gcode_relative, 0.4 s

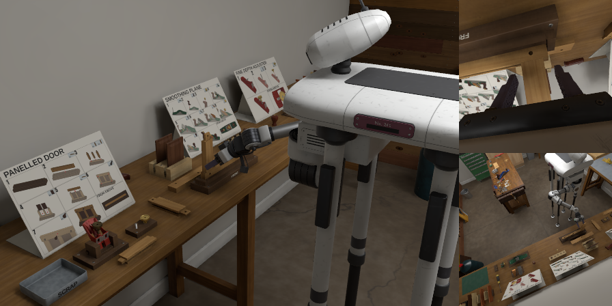R 722 -182 115, 77 -2 -64, 2 100 -1, 65. Base. Camera -300 1233 931, 51 -76 -41, -83 -56 0

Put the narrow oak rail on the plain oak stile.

G91 G1 X-17.7 Y64.8 Z2.7 A7.1 B7.5 C-6.6 S64.6
